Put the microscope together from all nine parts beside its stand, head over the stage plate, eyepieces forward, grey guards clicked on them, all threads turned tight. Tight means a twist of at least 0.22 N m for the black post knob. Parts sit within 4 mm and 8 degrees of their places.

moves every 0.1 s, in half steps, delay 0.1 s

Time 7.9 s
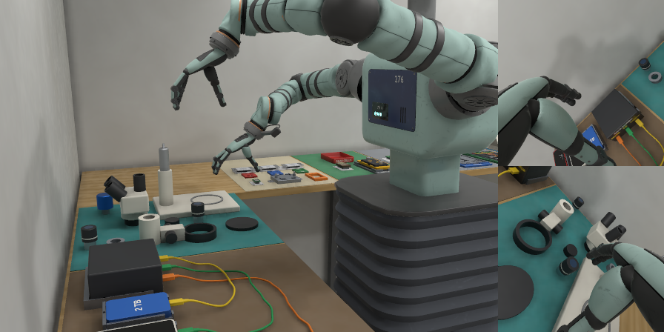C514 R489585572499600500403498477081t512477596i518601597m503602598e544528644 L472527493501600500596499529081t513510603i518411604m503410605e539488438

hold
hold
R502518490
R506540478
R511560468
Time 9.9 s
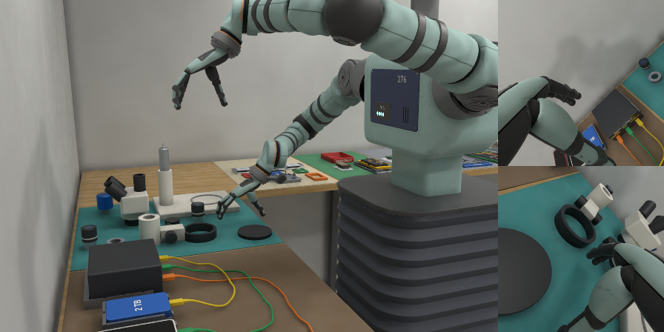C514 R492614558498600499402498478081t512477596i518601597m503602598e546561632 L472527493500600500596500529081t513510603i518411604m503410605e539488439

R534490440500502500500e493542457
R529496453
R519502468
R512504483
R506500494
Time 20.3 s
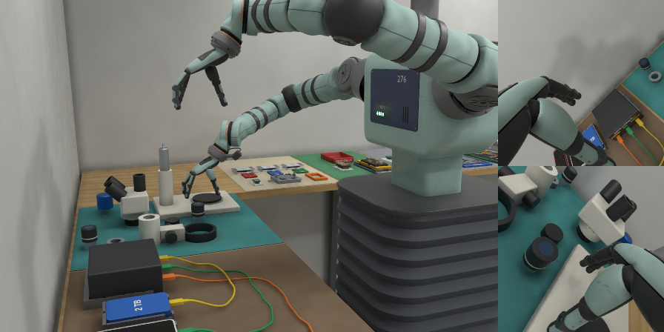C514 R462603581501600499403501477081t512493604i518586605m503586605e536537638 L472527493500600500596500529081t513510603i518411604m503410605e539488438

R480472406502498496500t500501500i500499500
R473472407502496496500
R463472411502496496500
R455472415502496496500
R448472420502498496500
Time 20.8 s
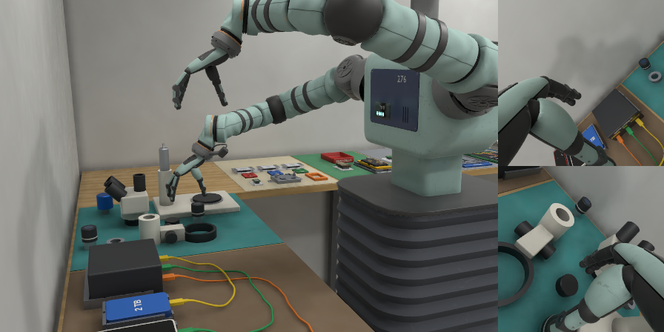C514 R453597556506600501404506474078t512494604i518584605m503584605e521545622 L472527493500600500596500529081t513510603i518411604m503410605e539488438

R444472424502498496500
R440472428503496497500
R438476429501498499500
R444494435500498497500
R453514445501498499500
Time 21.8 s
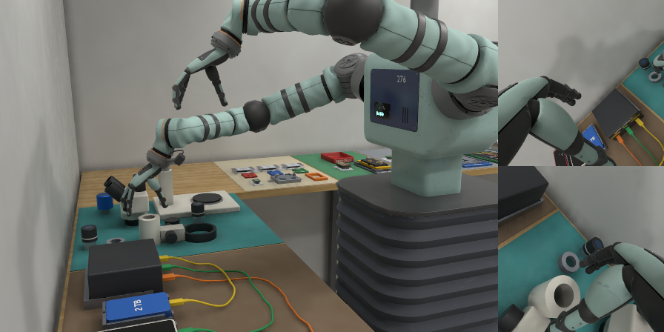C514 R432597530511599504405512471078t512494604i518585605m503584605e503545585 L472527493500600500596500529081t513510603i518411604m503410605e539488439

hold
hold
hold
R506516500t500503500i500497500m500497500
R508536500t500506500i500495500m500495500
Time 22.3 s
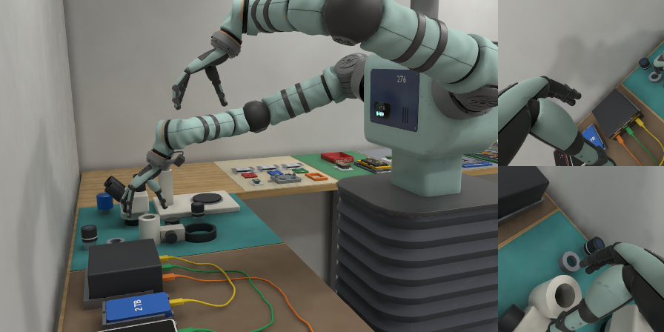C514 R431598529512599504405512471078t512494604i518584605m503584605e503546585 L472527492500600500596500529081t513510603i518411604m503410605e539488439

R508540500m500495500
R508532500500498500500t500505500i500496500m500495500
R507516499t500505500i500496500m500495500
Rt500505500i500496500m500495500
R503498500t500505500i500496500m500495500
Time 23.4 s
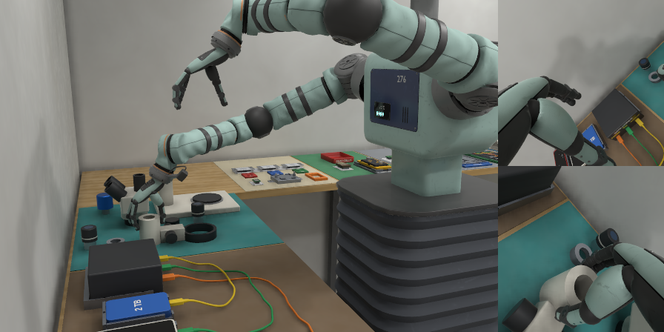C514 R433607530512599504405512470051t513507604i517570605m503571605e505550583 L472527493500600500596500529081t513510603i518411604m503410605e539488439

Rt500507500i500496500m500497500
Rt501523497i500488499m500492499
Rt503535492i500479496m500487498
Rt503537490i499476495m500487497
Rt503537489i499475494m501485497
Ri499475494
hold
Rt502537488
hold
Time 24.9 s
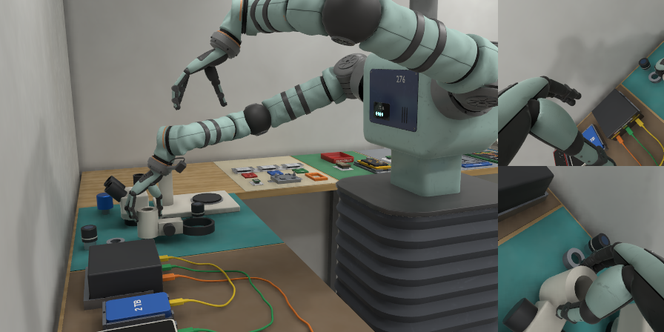C514 R431599530511599504405512470046t513511605i518568605m504570605e504547585 L472527493501600500596499529081t513510603i518411604m503410605e539488439

R496392534e488452525
R499400548e495456535
R500408561e500458541
R501420574e506464547
R502426584e510462551
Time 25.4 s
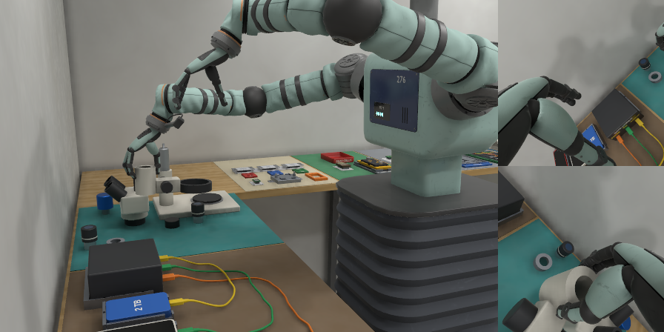C514 R430574540511599503405511470046t513511605i518568605m504570606e502535596 L472527493500600500596500529081t513510603i518411604m503410605e539488439

R506436591
R508442595
R508448595
R508448595
R509450596
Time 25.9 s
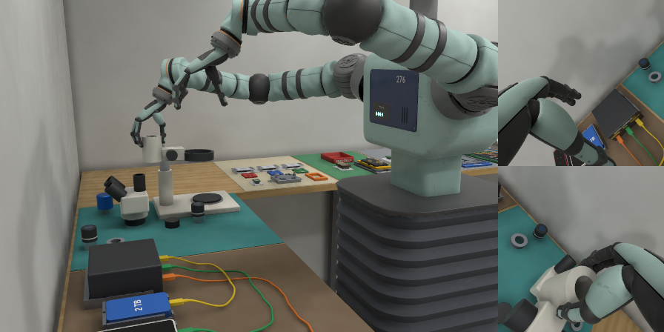C514 R430559566511599503405511470046t513511605i518568605m504570606e508527612 L472527493500600500596500529081t513510603i518411604m503410605e539488438

R508450595
R508454592
R511464584
R509486555
R508506526
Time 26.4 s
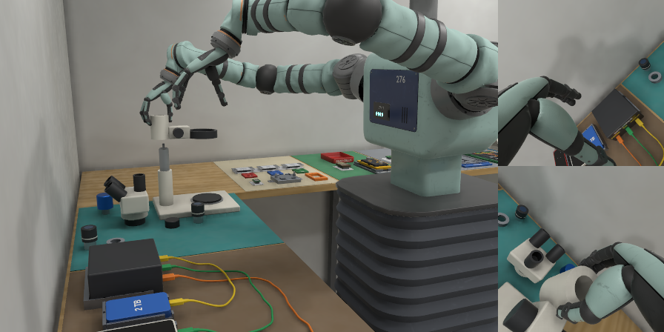C514 R432548592511599503405511470046t512511605i519568605m504570606e515520624 L472527493500600500596500529081t513510603i518411604m503410605e539488438

R507510507
R506504500t505537488m500484496
R506498500
hold
hold
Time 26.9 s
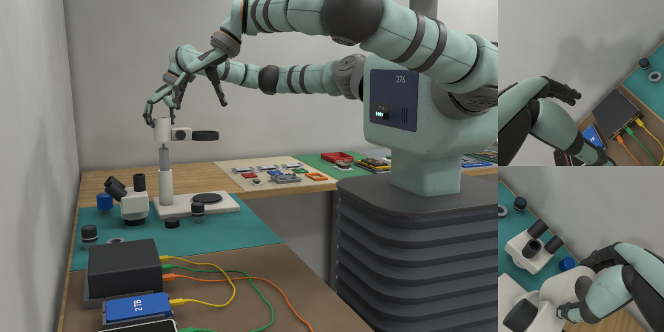C514 R432551596511599503405511470046t513511605i518568605m503570605e517521626 L472527493500600500596500529081t513510603i518411604m503410605e539488438

R504492499
hold
hold
hold
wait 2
R507490499
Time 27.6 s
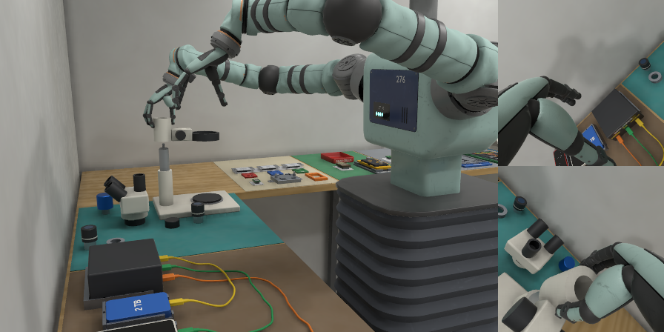C514 R432551596511599503405511470045t514511605i518568605m503569605e517521626 L472527493500600500596500529081t513510603i518411604m503410605e539488438

R506490497500500497500
R506492497
R506492497501500499500
Rt502537488m501485496
R503498497503500497500
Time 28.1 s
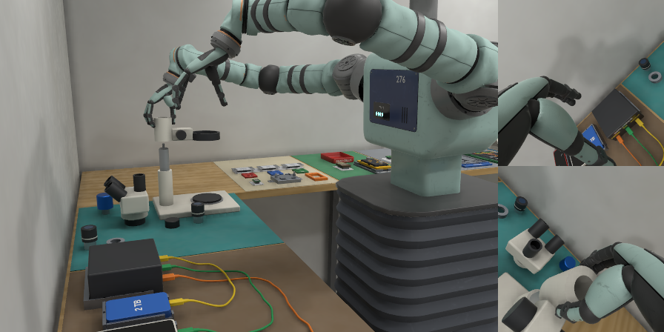C514 R433551596511599503405512470045t514511605i518568605m503569605e517521626 L472527493500600500596500529081t513510603i518411604m503410605e539488438

R502508496507498496500
R502514496510498496500
R504516496
R506514497
R504510499
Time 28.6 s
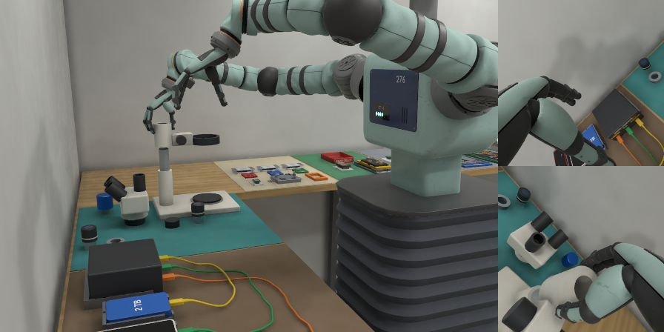C514 R432556595513599508406515470046t514511605i518568605m503569605e516522625 L472527493500600500596500529081t513510603i518411604m503410605e539488438

R504510499
R506518497
R506524497
R503526497
R504528499
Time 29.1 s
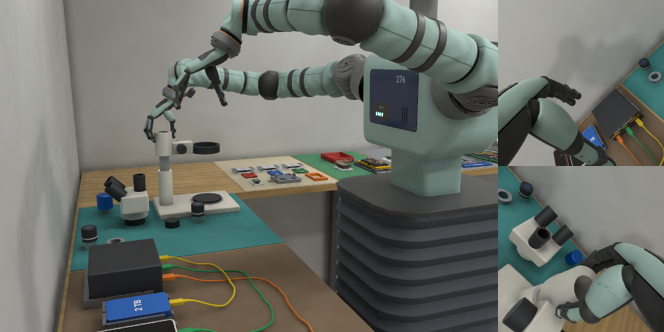C514 R432563595513599508406515470046t514511605i518568605m503569605e517525625 L472527493500600500596500529081t513510603i518411604m503410605e539488438

R506526497
R506526497
R504526499
R504522499
R504516496
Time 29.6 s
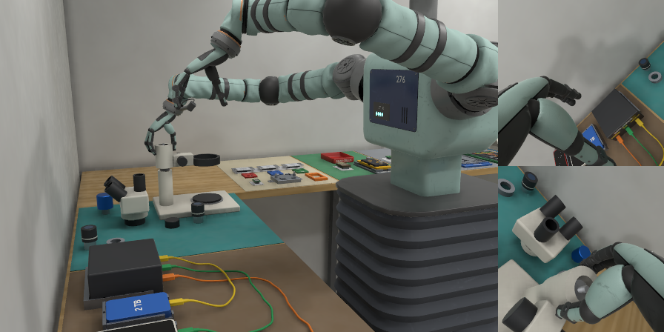C514 R432573595513599508406515470046t513511605i518568605m503569605e518530625 L472527493500600500596500529081t513510603i518411604m503410605e539488438

R504508496
R504500499
hold
hold
hold
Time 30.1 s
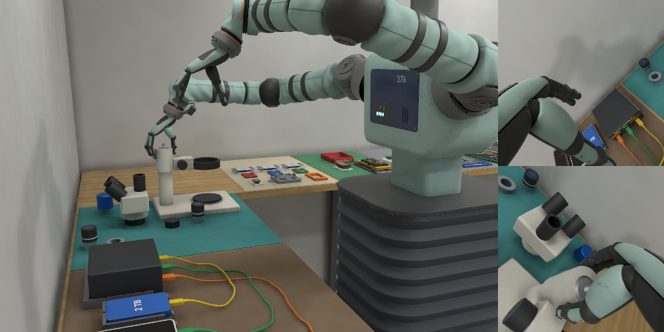C514 R432575595513599508406515470045t513511605i518568605m503569605e518531624 L472527493500600500596500529081t513510603i518411604m503410605e539488438

R504502499500500500500t500520497i499487499m501492499
Rt500501500i500500501m500500501
Rt500499500i500501500m500501500
Rt500499500i500501500m500501500
Rt500499500i500502500m500502500
R504494499t500498500i500503500m500503500
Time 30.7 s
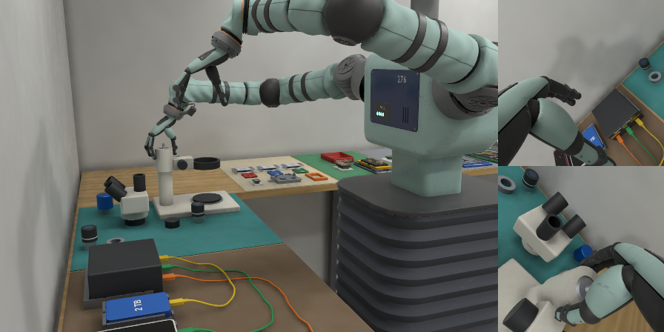C514 R432575595513599508406514470050t513508605i518570606m503571606e518532624 L472527493500600500596500529081t513510603i518411604m503410605e539488438

R503478497t500491499i500508500m500509500
R499460496t500487499i500512500m500512500
R497450494t500491500i500509500m500509500
R497444494t500496500i499503499m500503499
R499430490m500498499
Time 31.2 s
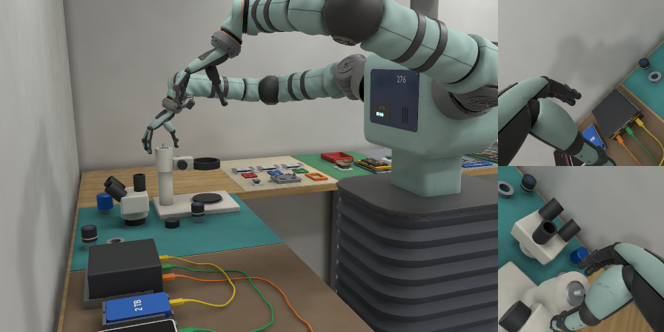C514 R432569595513599508406515470072t513497604i518582606m503582606e517529624 L472527493500600500596500529081t513510603i518411604m503410605e539488438

R503428486499500501500t500501500
R528464474498502504500t500501500m500499500
R553510460497504506500
R560548459497504506500
R558570462497504506500
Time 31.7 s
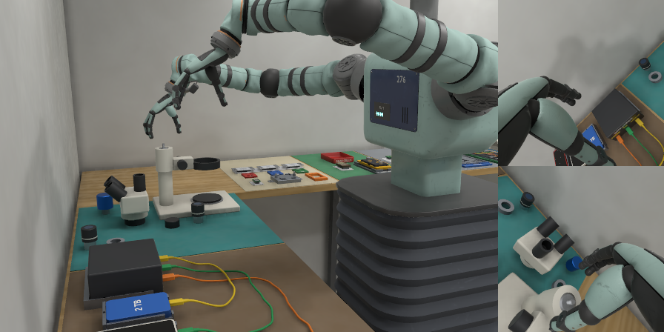C514 R436559589510599507405512472070t513498604i517581605m503581605e519524627 L472527493500600500596500529081t513510603i518411604m503410605e539488438

R546580459496504504500
R535584456496504504500
R521586450496504504500
R508584448497504506500
R498582446497504506500
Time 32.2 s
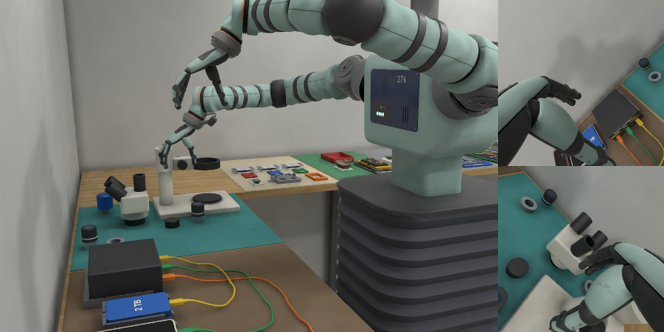C514 R447582577506600503403506475070t513498604i517581605m503581605e524534630 L472527493500600500596500529081t513510603i518411604m503410605e539488438

R491580445497504506500
R487574446497502506500
R487570449497502506500
R491552464
R496534482500502503500
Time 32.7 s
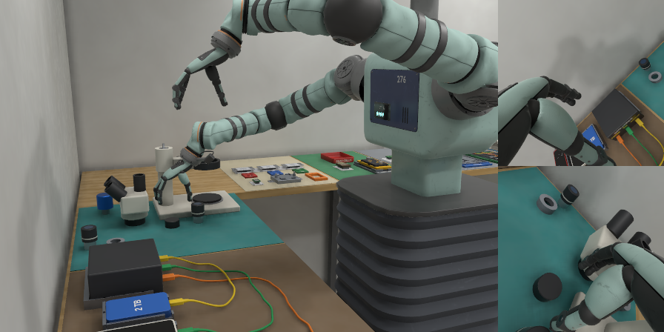C514 R444604563501600500402501478070t513498604i517581605m503581605e520551618 L472527493500600500596500529081t513510603i518411604m503410605e539488438

R500518492
R502506496
R501498499499500501500
hold
hold
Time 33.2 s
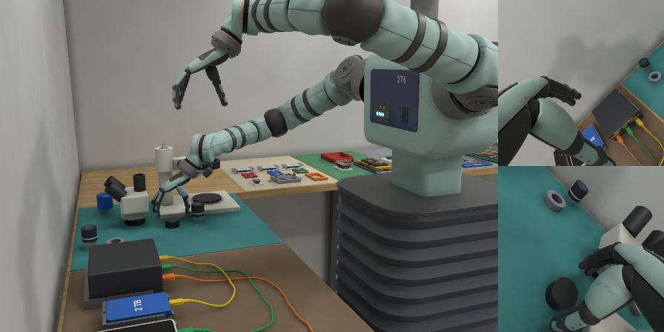C514 R443610560500600500402500479070t513498604i517581605m503581605e520554615 L472527493500600500596500529081t513510603i518411604m503410605e539488439

hold
hold
hold
R501496499
R500496500
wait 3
R501512499t500505500i500493500m500495500
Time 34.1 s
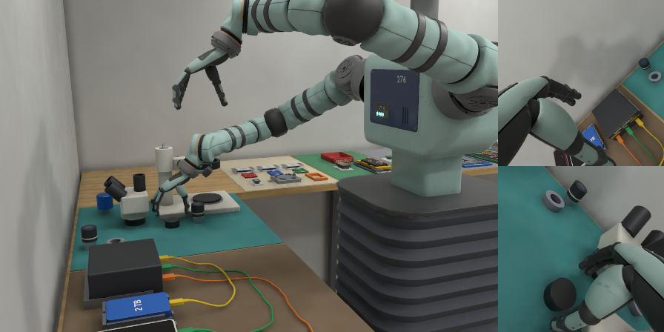C514 R442610560500600499402500479070t513498604i517581605m503581605e520554615 L472527493500600500596500529081t513510603i518411604m503410605e539488438

R501526499503500500500
R501528499t500505500m500495500
R503524497t500505500i500494500m500495500
R503512500t500505500i500494500m500495500
Rt500505500i500494500m500495500
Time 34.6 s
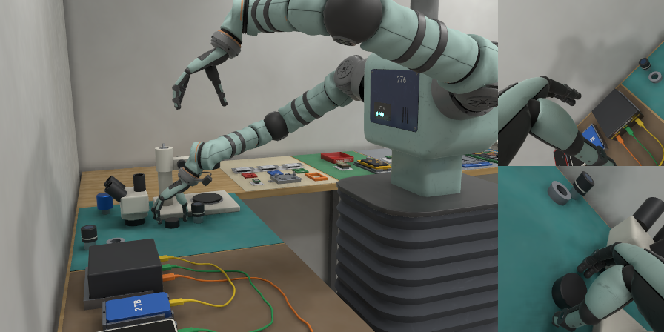C514 R442616560500600501402500479058t513503605i517573605m503575605e520557612 L472527493500600500596500529081t513510603i518411604m503410605e539488438

R504496499t500505500i500494500m500495500
Rt500504500i500495500m500495500
Rt500504500i500495500m500495500
Rt500504500i500495500m500495500
Rt500504500m500495500
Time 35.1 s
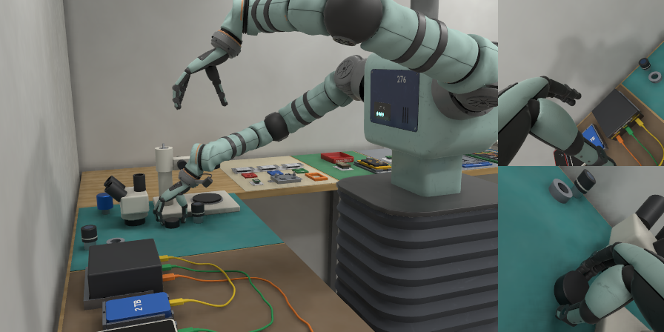C514 R442617560500600501402500479044t513510605i517565605m503568605e521557612 L472527493500600500596500529081t513510603i518411604m503410605e539488438

Rt500504500i500496500m500495500
Rt500501500i500501500m500495500
Rt500499500m500495500
Rm500495500
Rt500505500i500498500m500499500
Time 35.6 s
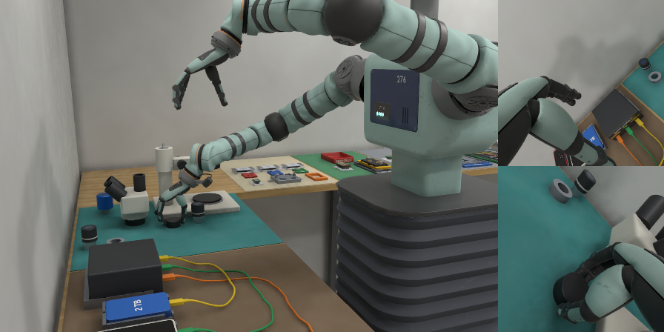C514 R442617560500600501402500479037t513512605i517563605m503561605e521557612 L472527493500600500596500529081t513510603i518411604m503410605e539488438

R501494499t500511498i500494499
R501478499t501513498m500500499
R501456499i500494499m500497498
R503434500t501511499i500492499m500495499
R503416500t501512498i500490498m500494498
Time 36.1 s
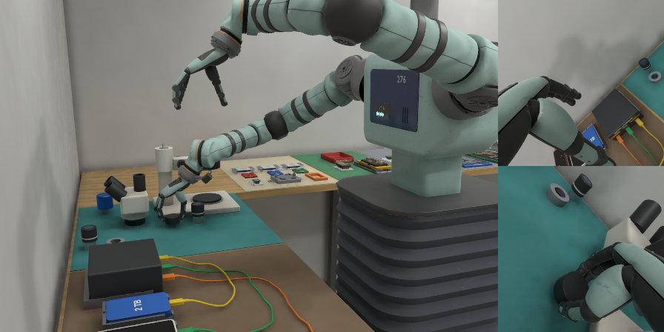C514 R442612560500600501402500479034t513515604i517562605m503562605e520556613 L472527493500600500596500529081t513510603i518411604m503410605e539488438

R501402504t501514498
R501398507t501516497i500489498
R498394510t501518496i499488497m501494498
R498394513t501519495
R497396520
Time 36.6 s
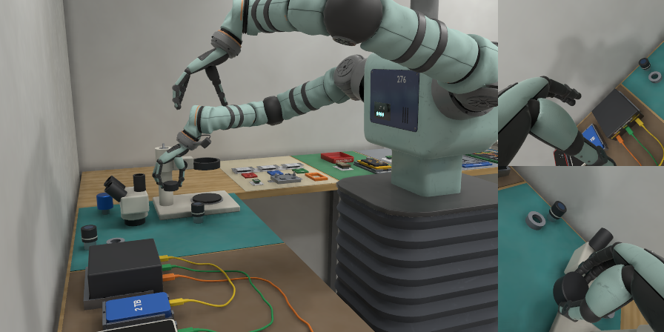C514 R442587562500600501402500479033t513515604i518561605m503560605e518544619 L472527493500600500596500529081t513510603i518411604m503410605e539488438

R495398524t501519496
R492400530
R492402535
R490404542
R489408549
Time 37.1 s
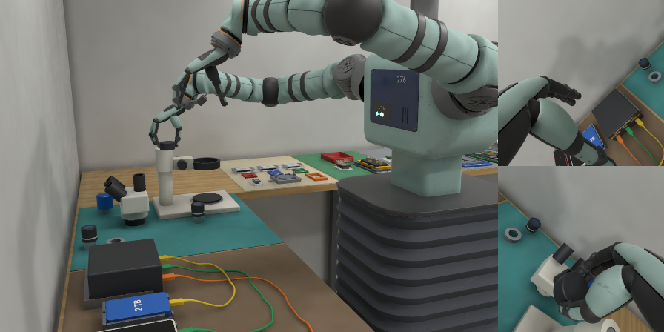C514 R439560570500600501402500479033t513515604i517561605m503560605e516529624 L472527493500600500596500529081t513510603i518411604m503410605e539488438

R486414555
R484422562500500500500
R481442570
R481468573
R486516558
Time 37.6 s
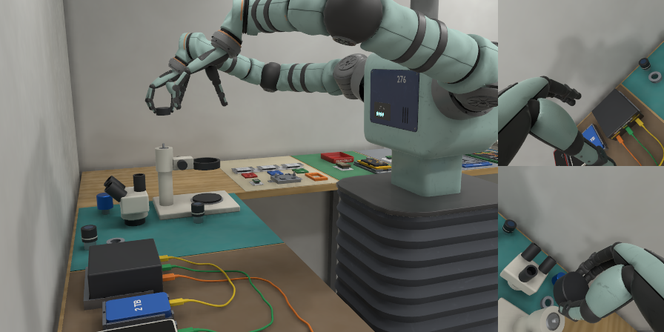C514 R434539586500600500402500479033t513515604i517561605m503560605e518519626 L472527493500600500596500529081t513510603i518411604m503410605e539488438

R493560537
R498578518
R501576507t502513498i500492498m500496499
R503558500
R503538497
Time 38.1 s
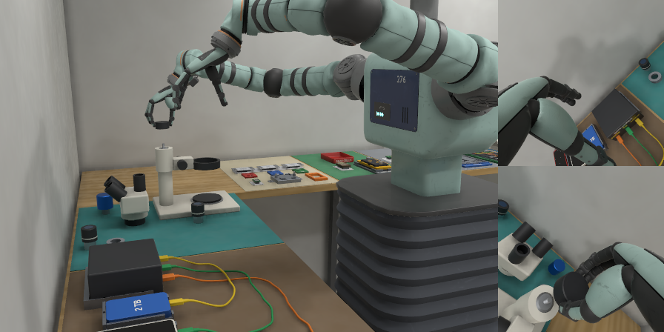C514 R432554596500600500402500479033t513515604i517561605m503560605e521525629 L472527493500600500596500529081t513510603i518411604m503410605e539488438

R503520497
R504506499
R504498499
hold
hold
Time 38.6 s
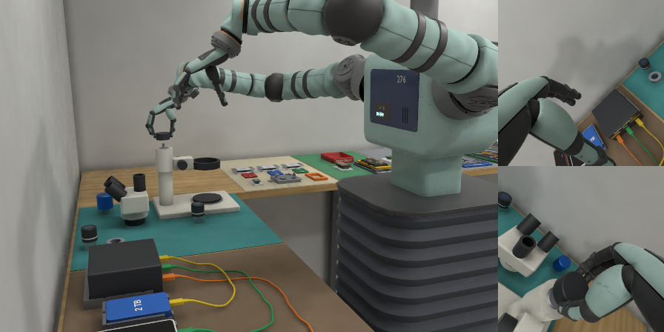C514 R432560596500600500402500479033t513515604i518561605m503560605e522528629 L472527493500600500596500529081t513510603i518411604m503410605e539488438

R503504500500500503500
R504512502
R504514502
R504512499
R503512497
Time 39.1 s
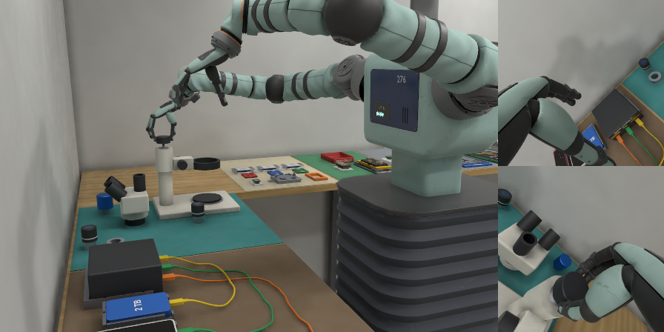C514 R432563597499600500402499479033t513515604i518561605m503560605e522529630 L472527493500600500596500529081t513510603i518411604m503410605e539488438

R503512497
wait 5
R504498499t500513497
hold
Rt500514497i499491498
Rt500516497i499489498
Rt501518497i500488498m501494499
Rt501514498i500490498m500495499
Rt500505499i500497499m500498499
R503498497500498500500t500499500i499500500m500501500
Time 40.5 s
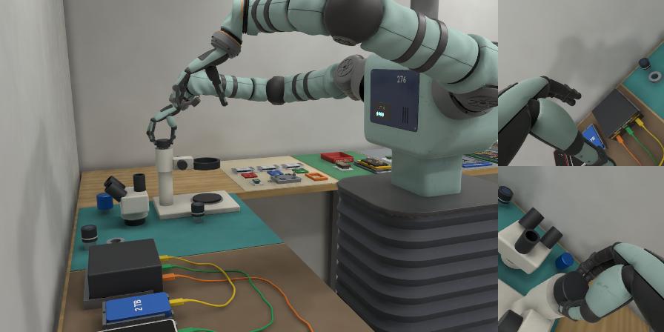C514 R432566596499600500402499479033t513515604i518561605m503561605e523530630 L472527493500600500596500529081t513510603i518411604m503410605e539488438

Rt500498500i500501500
R501498499t500498500i500502500m500502500
R494498497t500498500i500503500m500503500
R485496493t500495500i500506500m500508500
R476494492t500489500i500511500m500513500
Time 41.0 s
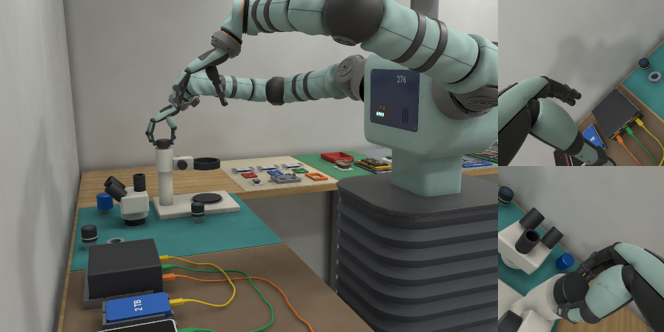C514 R431566596499600500402499478039t513511604i518564605m503563605e522531629 L472527493500600500596500529081t513510603i518411604m503410605e539488438

R472494488500500500500t500485499i500516500m500517500
R477494475t500486499i500515500m500515500
R482496464500500500500t500491499
R482496467
R481496474t501504501
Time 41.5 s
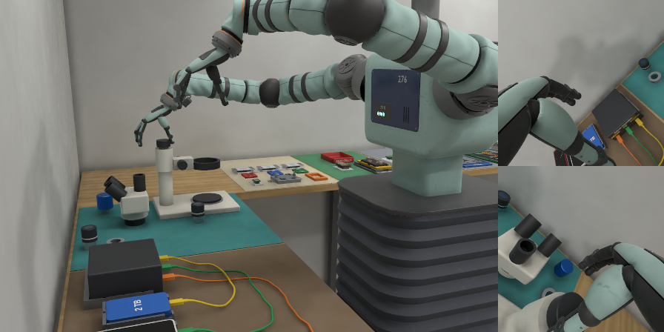C514 R425566592500600500402500478081t512485602i518582605m503582605e516532623 L472527493500600500596500529081t513510603i518411604m503410605e539488438

R480496488t501508503
R480496505t499510503
R480496519t497511503
R484496532t494511503
R492498541t490508502
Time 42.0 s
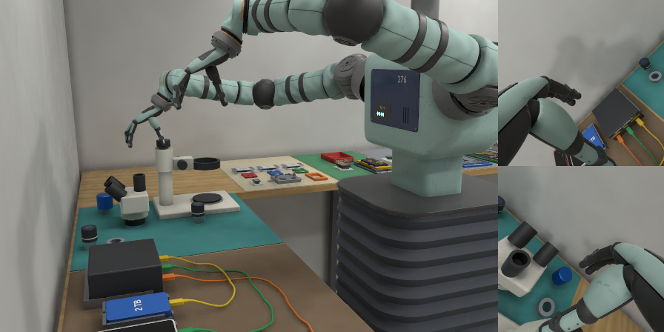C514 R419566589500600500402500478081t522490603i518583605m503583605e512532617 L472527492500600500596500529081t513510603i518411604m503410605e539488438

R502500545t485504501
R514502544t482498500
R525502535t483490498
R534498515t488484496
R536494494t494486496
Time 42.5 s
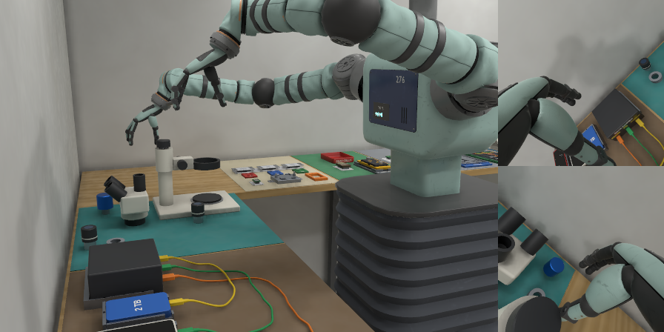C514 R419566599500600500402500479066t509505606i518583605m503583605e514531620 L471527493501600500596499529081t513510603i518411604m503410605e539488438

R529494475t502493499
R519496465t507499500
R508498462t509502501
R500498459t512506503
R491498464t513511504
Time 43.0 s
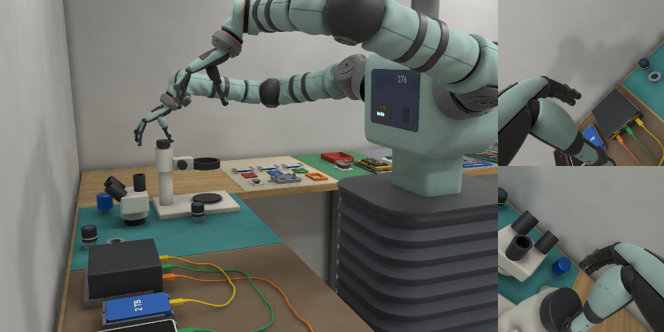C514 R426566594499600500402500478081t505486600i518583605m503583605e517532623 L472527493500600500596500529081t513510603i518411604m503410605e539488438

R481498474t508515504
R475498488t505514502
R474498505t502510501
R481496521t500505500
R489494529t495497500
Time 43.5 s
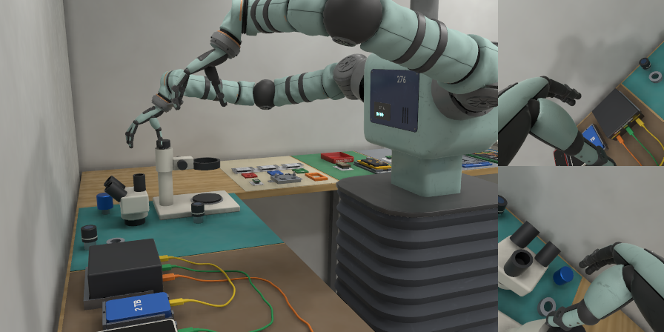C514 R420566589500600500402500478070t519500605i518583605m503583605e512532617 L472527492501600500596499529081t513510603i518411604m503410605e539488438

R498494535t491493500
R506496538t489489499
R516498537t487484498
R526498528t489480496
R534496509t494480495
